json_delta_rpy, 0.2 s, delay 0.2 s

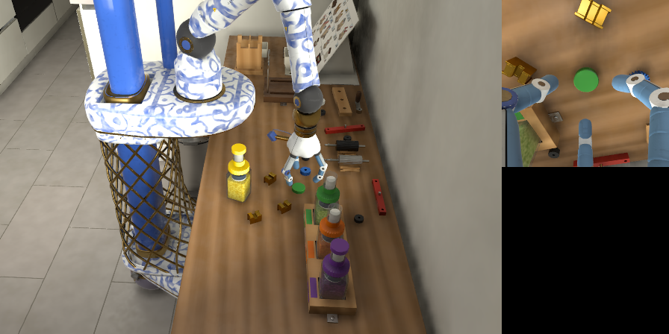R 379 -224 59, 0 0 -100, 70 72 0, 71, tips 0 -43 146, 38 22 147, -38 22 147. Base. Camera 303 -1280 943, -5 77 -63, 100 7 1

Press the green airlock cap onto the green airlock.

{}
